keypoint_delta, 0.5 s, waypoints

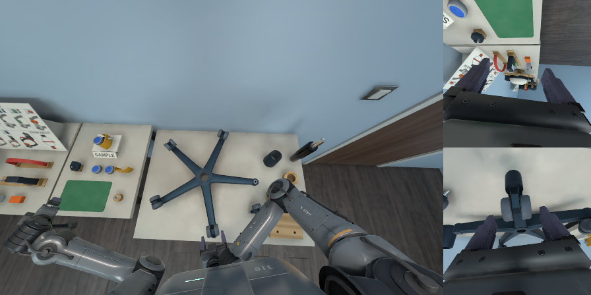R -38 753 -136, -13 85 51, -96 2 -27, 78. L -702 648 -28, -65 71 26, -37 0 -93, 94. Base. Head -8 69. Camera 915, 0 93 36, 100 0 0

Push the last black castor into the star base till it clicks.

R541467520414471544512527433 L500500500 E500499
